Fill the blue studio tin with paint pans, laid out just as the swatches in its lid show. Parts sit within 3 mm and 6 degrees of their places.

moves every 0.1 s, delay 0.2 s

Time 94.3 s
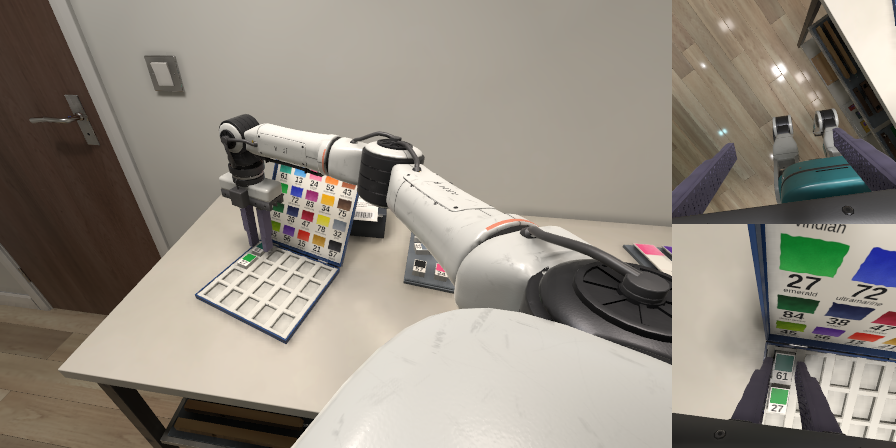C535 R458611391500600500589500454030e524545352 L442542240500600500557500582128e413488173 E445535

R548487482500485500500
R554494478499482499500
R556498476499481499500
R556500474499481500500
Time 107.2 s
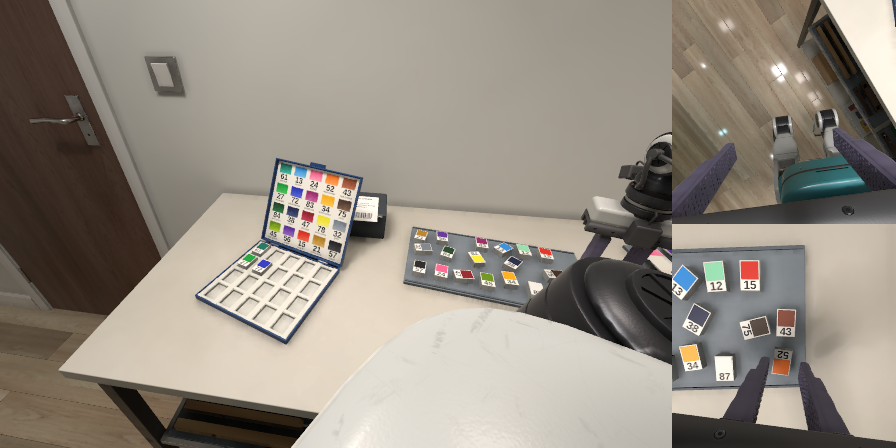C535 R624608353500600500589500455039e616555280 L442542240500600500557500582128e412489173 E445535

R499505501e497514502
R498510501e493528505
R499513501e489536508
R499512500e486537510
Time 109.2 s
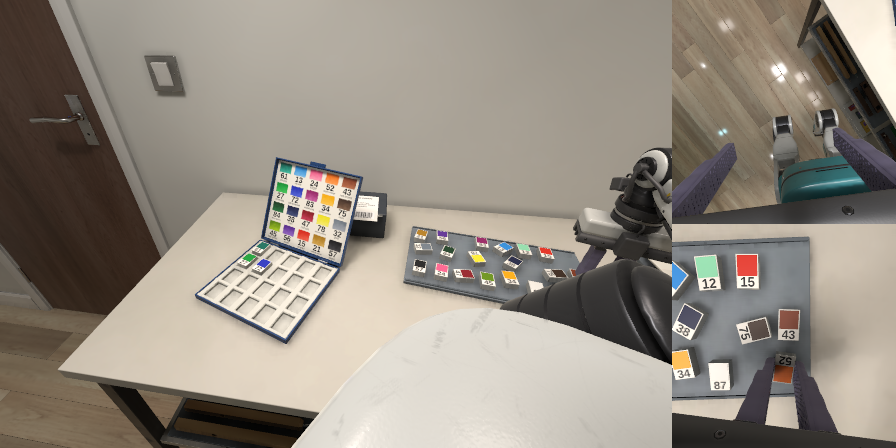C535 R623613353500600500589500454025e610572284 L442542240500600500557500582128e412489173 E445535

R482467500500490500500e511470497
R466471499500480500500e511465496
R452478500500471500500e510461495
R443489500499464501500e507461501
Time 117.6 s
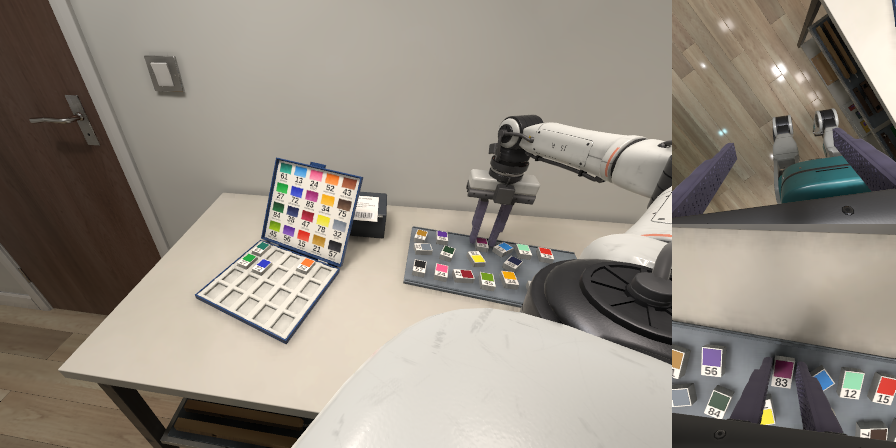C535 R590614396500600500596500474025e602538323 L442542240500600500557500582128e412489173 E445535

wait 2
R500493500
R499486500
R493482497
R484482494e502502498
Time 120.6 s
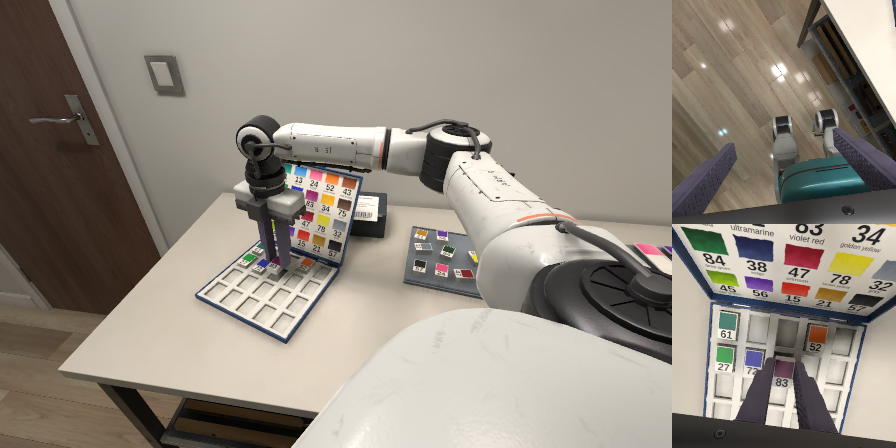C535 R471609372500600500588500453025e544543354 L442542240500600500557500582128e412489173 E445535

R500505501
R499510501
R499511500
R500510500
R500509500
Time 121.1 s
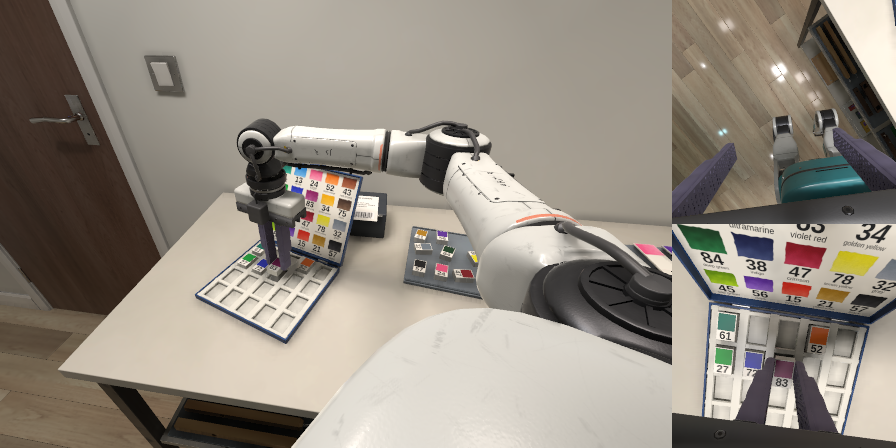C535 R471611372500600500588500453025e543544353 L442542240500600500557500582128e412489173 E445535

R500507500500500500510
R500505500500500500505
hold
hold
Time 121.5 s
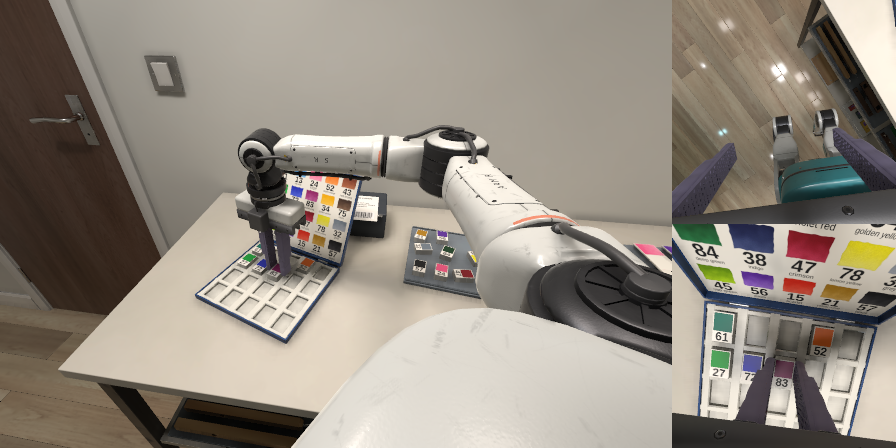C535 R471615372500600500588500453025e543545354 L442542240500600500557500582128e412489173 E445535

hold
hold
hold
hold
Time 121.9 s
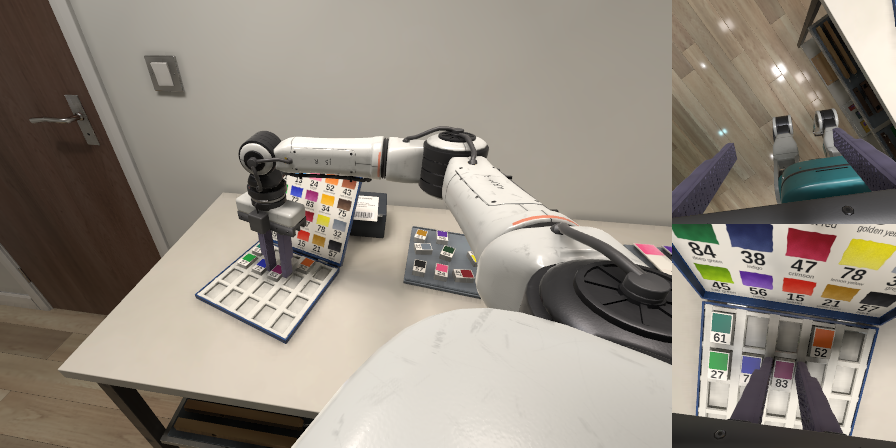C535 R471615372500600500588500453030e543545353 L442542240500600500557500582128e412489173 E445535

R501493500
R503486500
R511479499
R522476499500499500506
R537479498500498500500
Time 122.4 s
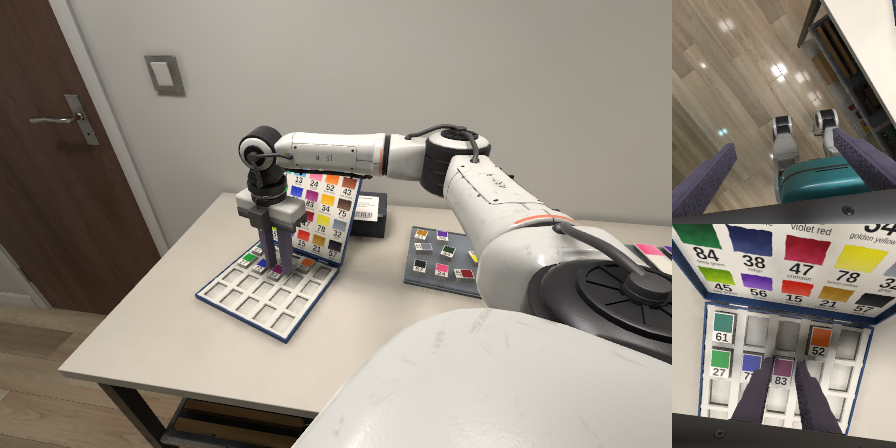C535 R472611372500600500589500453030e546543353 L442542240500600500557500582128e412489173 E445535

R550486497500496500500
R558493497499496500500
R560498497499496499500
R560500496500496499500
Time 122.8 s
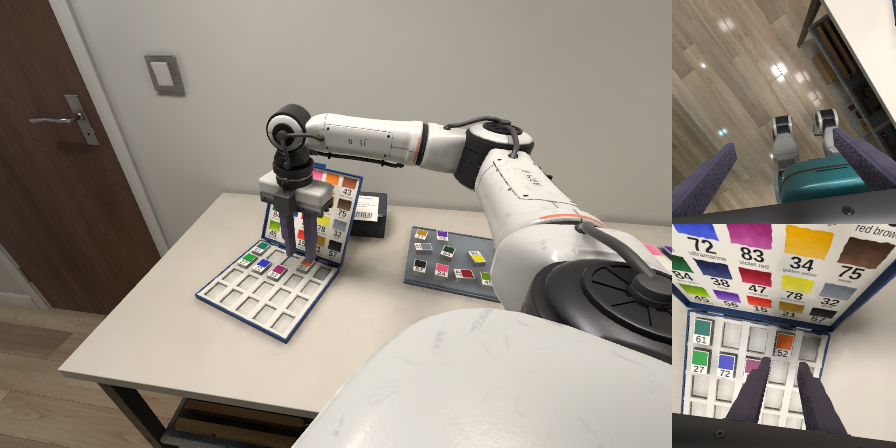C535 R490603371499600501590501457036e565541349 L442542240500600500557500582128e412489173 E445535

R559500496500496499500
R559500496499496500500
R559500497499495500500e544497467
R560500497499495499500e540499464
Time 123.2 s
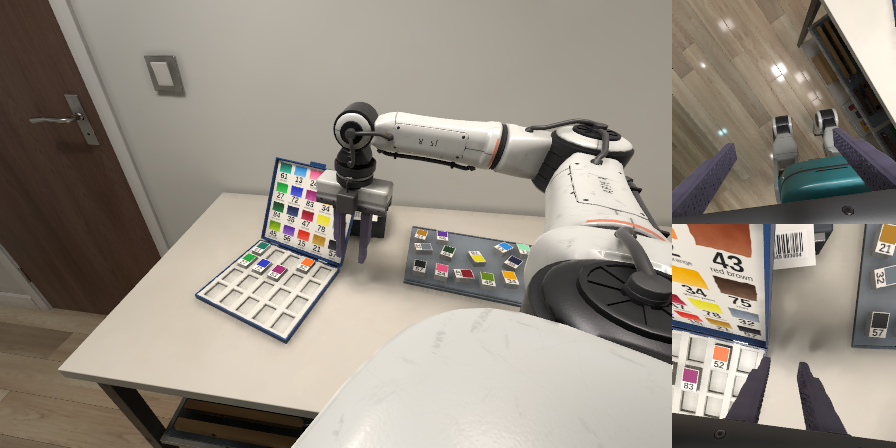C535 R516603370500600501593500463036e587538338 L442542240500600500557500582128e412489173 E445535

R560500496500496499500
R560500496500496499500
R560500496500496499500
R559500497499496500500e524500460
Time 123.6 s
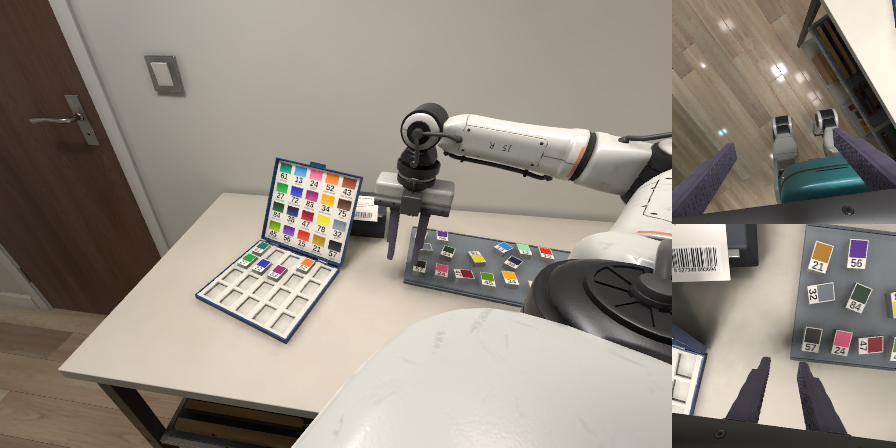C535 R542603368500600501595500469036e604537320 L442542240500600500557500582128e412489173 E445535

R559500497499496500500e519502463
R560501497500496499500e515499465
R559502497500496499500e512498468
R553505497500496499500e509500473
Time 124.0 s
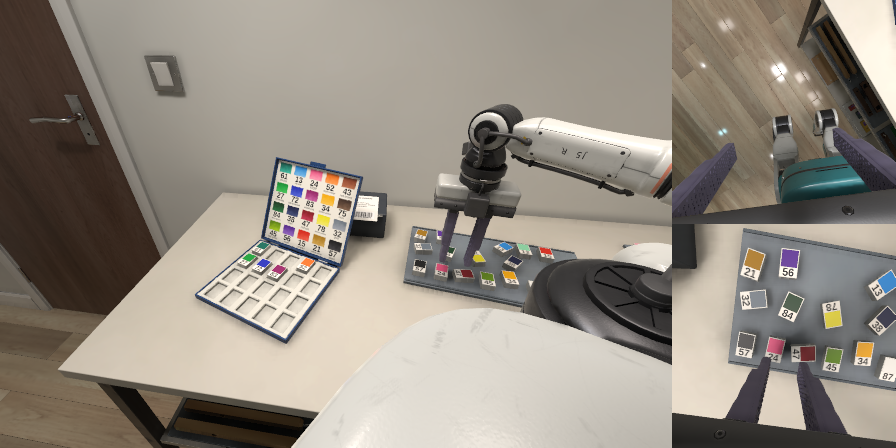C535 R568603366499600500597501475036e613537303 L442542240500600500557500582128e412489173 E445535

R545509498500496499500e506502480
R532510498500497499500e504503486
R518508499
R508505500
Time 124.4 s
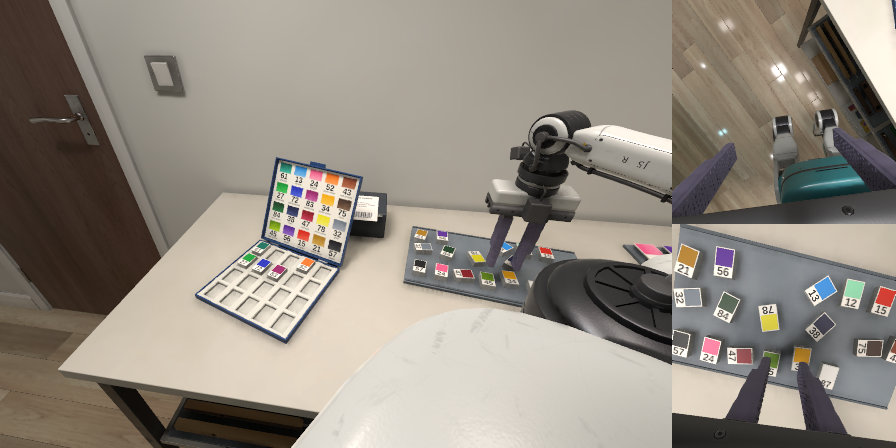C535 R590605365500600500598500481036e616538294 L442542240500600500557500582128e412488173 E445535

hold
hold
hold
R500500500500499500500
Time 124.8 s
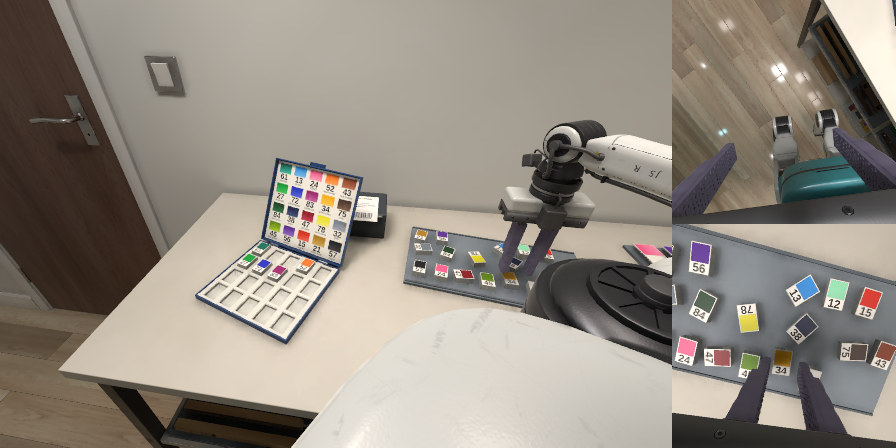C535 R593608365500600500598500481036e616538294 L442542240500600500557500582128e412489173 E445535

hold
R499505500
R498510500500501500500
R498513500
R499512500
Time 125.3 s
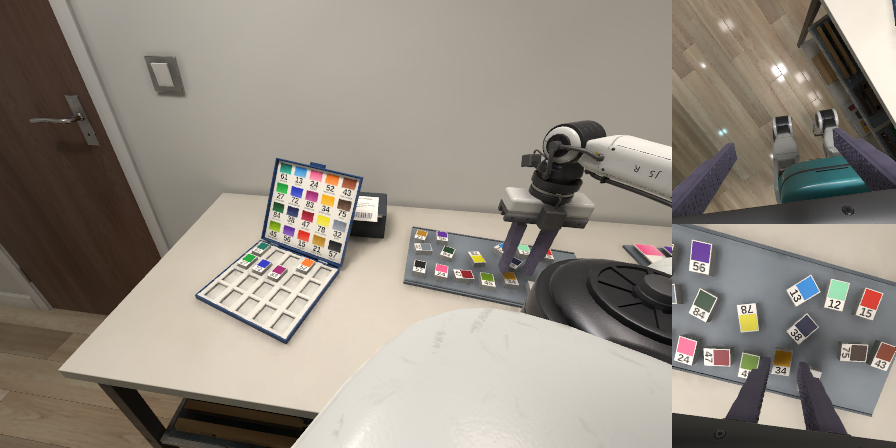C535 R593609365500600500598500482036e616538294 L442542240500600500557500582128e412489173 E445535

R499509500
R500505500
R500502500
hold
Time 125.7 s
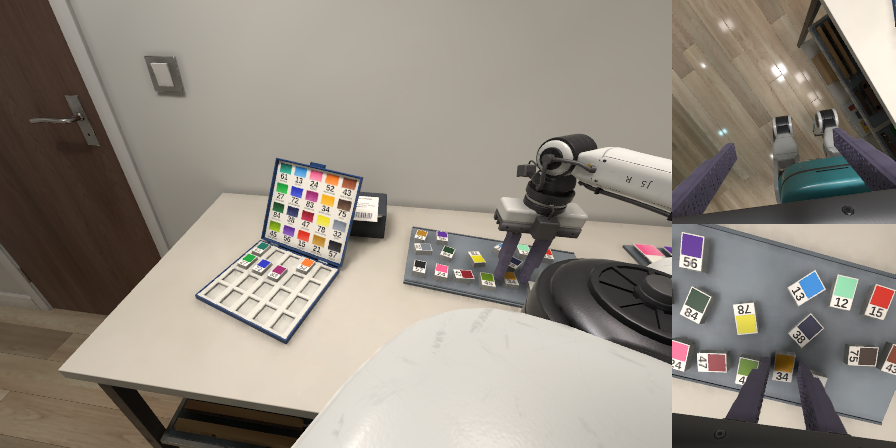C535 R593614365500600500598500481036e616539294 L442542240500600500557500582128e412489173 E445535

R500500500500500500486
hold
hold
hold
R500500500500500500494
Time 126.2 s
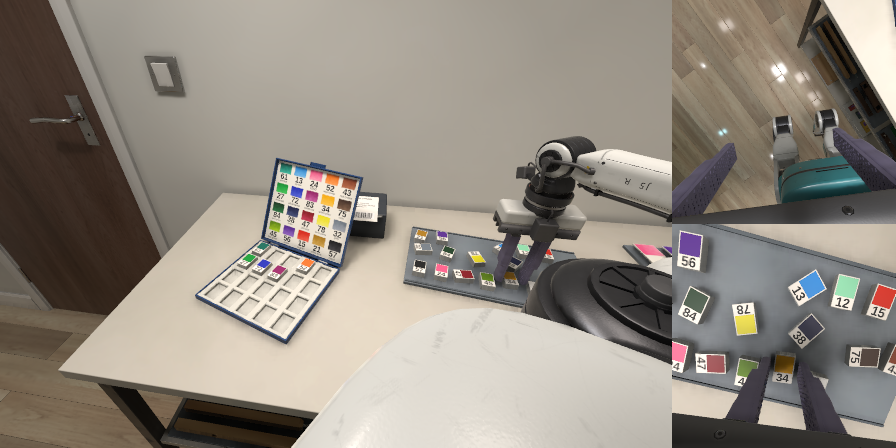C535 R593614365500600500598500481025e616539294 L442542240500600500557500582128e412489173 E445535

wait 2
R500493500
R499486500
R492483500e500498500
R482482500500501500500e499498504
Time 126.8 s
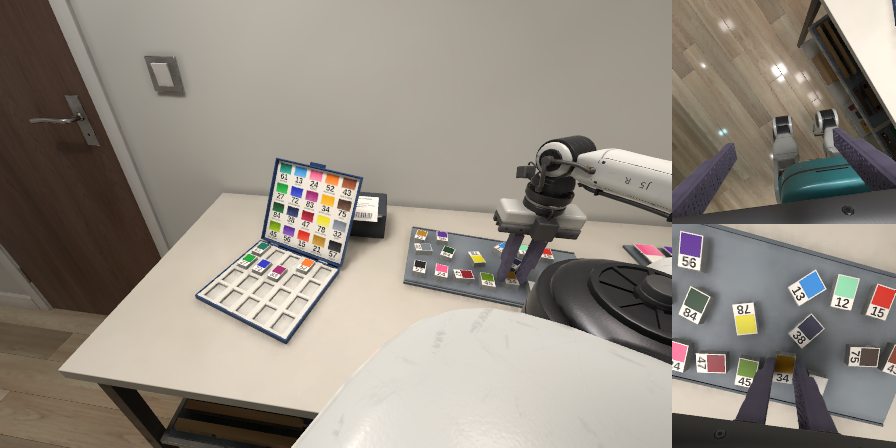C535 R593612365500600500598500481025e616538294 L442542240500600500557500582128e412489173 E445535

R465485501500502500500e497499512
R450489501500503500500e494498521
R441494501500504500500e491499528
R438498500499505500500e487501535
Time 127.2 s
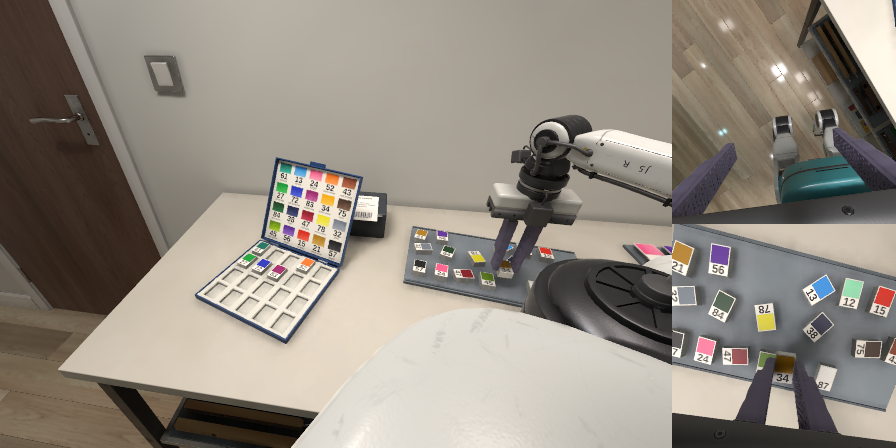C535 R581605365500600500598500479025e614537299 L442542240500600500557500582128e412489173 E445535

R437500500499505501500e483501538
R437500501500505501500e479501540
R437500500500505501500e475502541
R437500500500505501500e470502542
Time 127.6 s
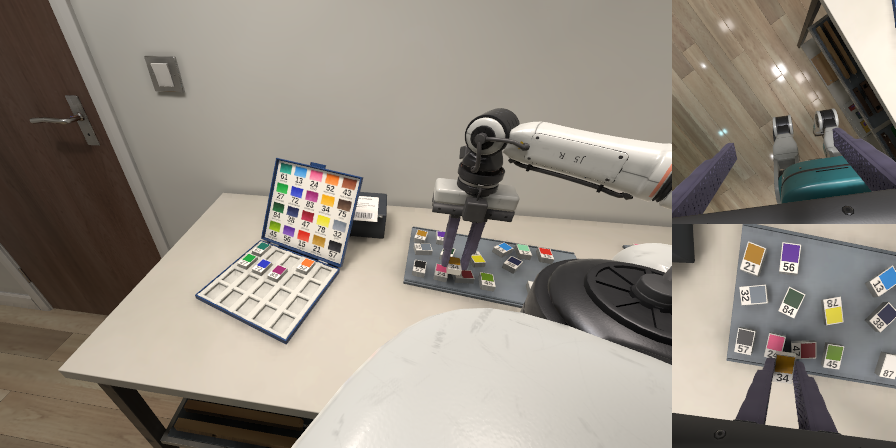C535 R554604365501600500596499472025e607537316 L442542240500600500557500582128e412489173 E445535

R437501500500505500500e465503542
R438500501500505500500
R438500501500505501500
R437500501501505501500
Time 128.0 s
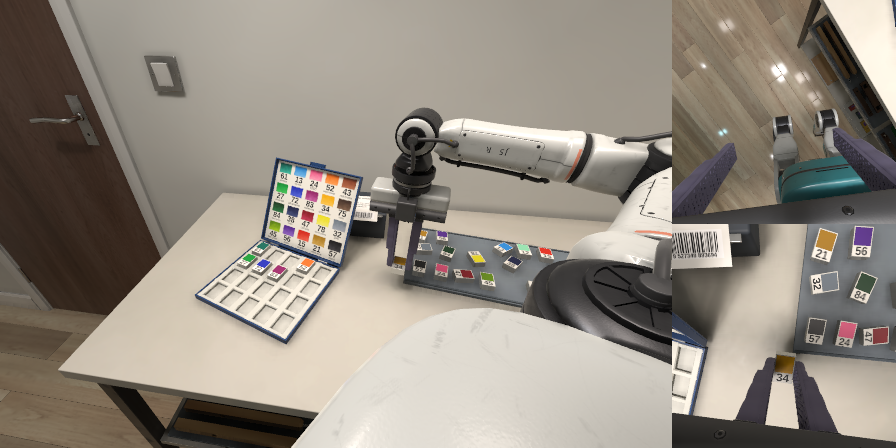C535 R527604366501600500594499465025e591539335 L442542240500600500557500582128e412489173 E445535

R437501501501505501500
R438502501500505501500
R443505500500504501500
R450509500501504500500
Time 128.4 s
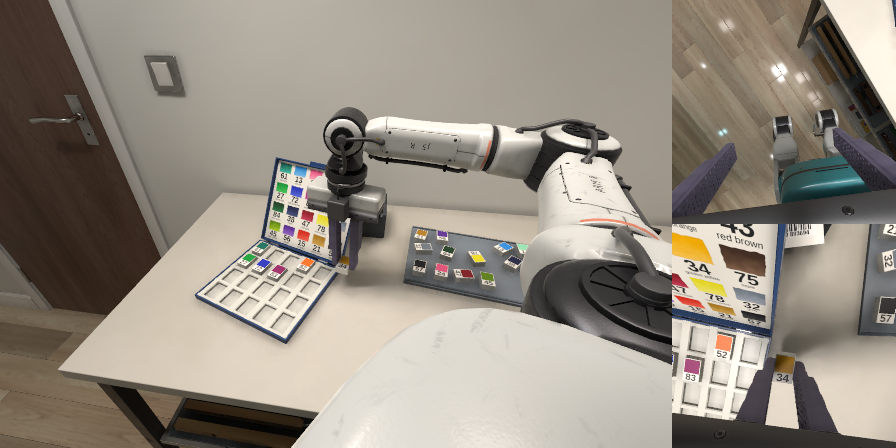C535 R499604366501600500591499458025e569541348 L442542240500600500557500582128e412489173 E445535

R465510500501503500500e469501508
R481509500
R492505501500501501500
R498502500
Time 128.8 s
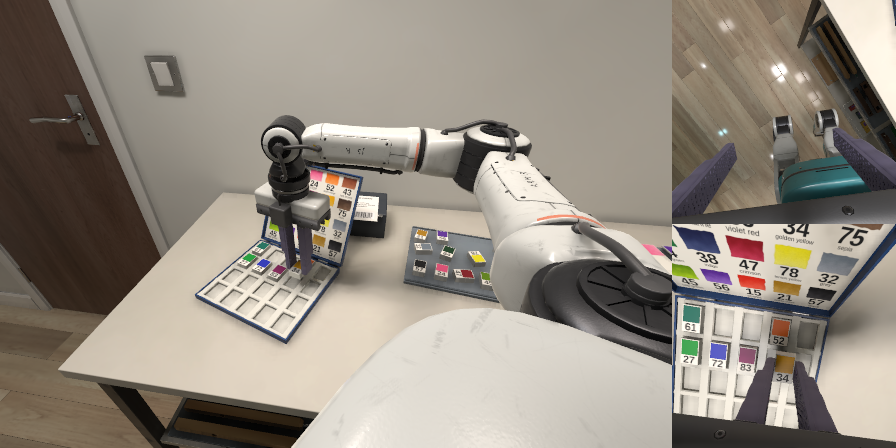C535 R481608366501600500589499454025e554542352 L442542240500600500557500582128e413489173 E445535

R500500500500500501500
hold
hold
R500504500
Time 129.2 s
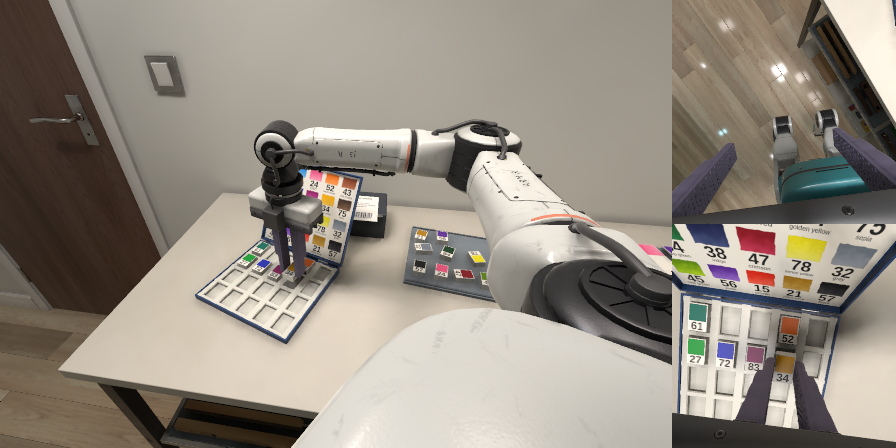C535 R479609366500600500588500453025e553542352 L442542240500600500557500582128e412489173 E445535

R500509499
R500511499
R500510500
R500509500
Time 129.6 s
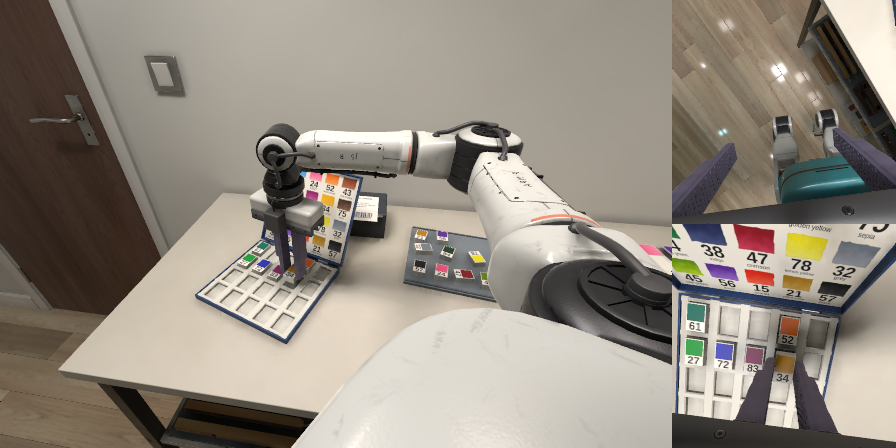C535 R479611366500600500588500453025e553543352 L442542240500600500557500582128e412489173 E445535

R500507500500500500510
R500504500500500499505
hold
hold
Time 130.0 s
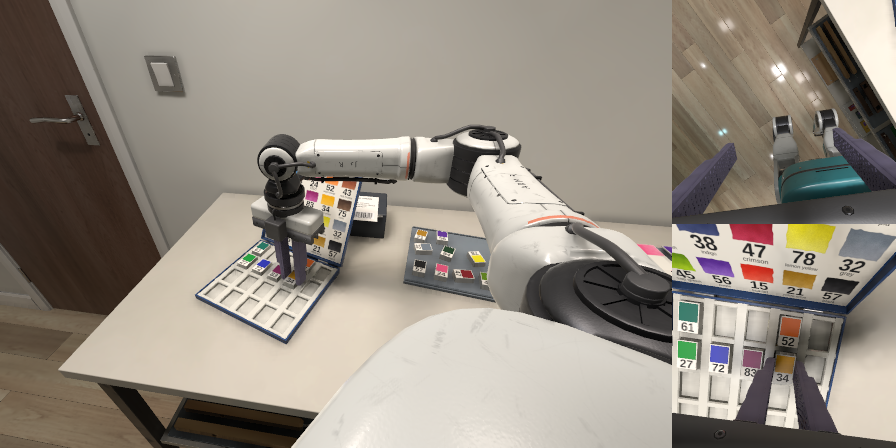C535 R479615366500600500588500453025e553544352 L442542240500600500557500582128e412489173 E445535

hold
hold
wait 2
R501493500
R503486500500499501500
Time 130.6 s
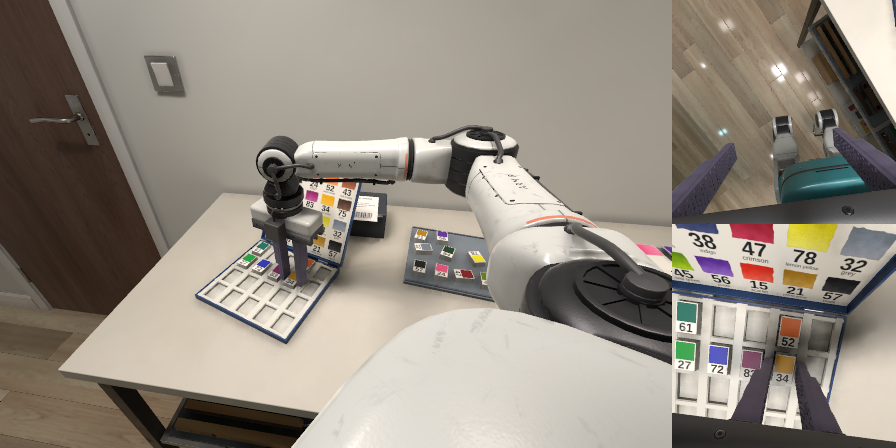C535 R479615366501600500588499453030e553544353 L442542240500600500557500582128e412489173 E445535

R511479500500496501500
R524476500500492500510
R540480501500486499500
R552487501500480499500
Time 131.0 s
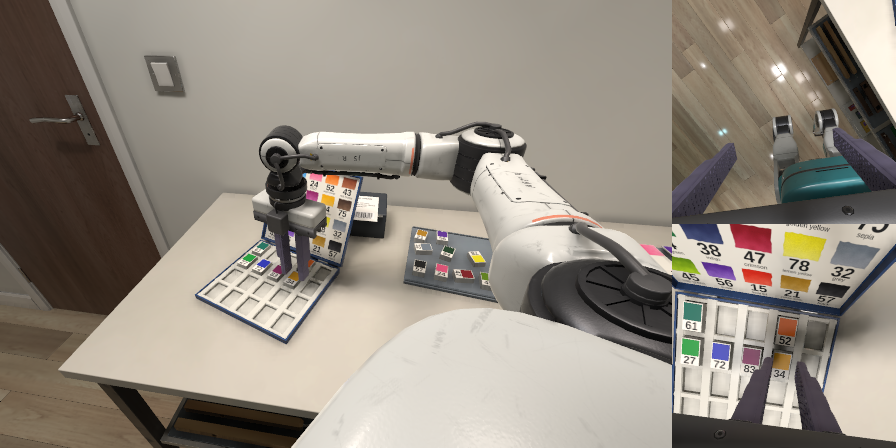C535 R483608366500600500590500457030e559541351 L442542240500600500557500582128e412489173 E445535

R559494501500477500500
R561498501499476500500
R561500501499475499500
R561500501500475499500e545497467
